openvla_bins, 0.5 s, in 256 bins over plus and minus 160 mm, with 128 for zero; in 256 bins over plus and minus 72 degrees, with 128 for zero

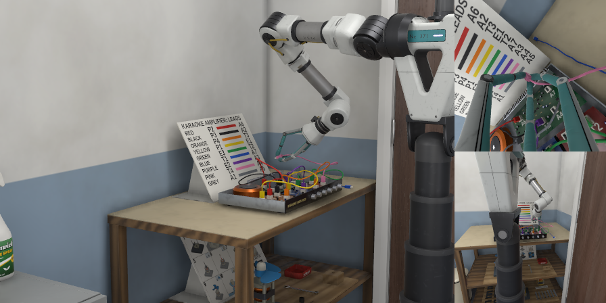R 201 24 2500, -64 53 56, 58 81 -10, 4, tips 0 -18 199, 4 1 200, -3 1 200. Base. Camera 1345, 0 -99 -15

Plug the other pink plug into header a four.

139 110 111 138 111 77 19 128 128 128 128 128 128 129 127 127 128 128 128
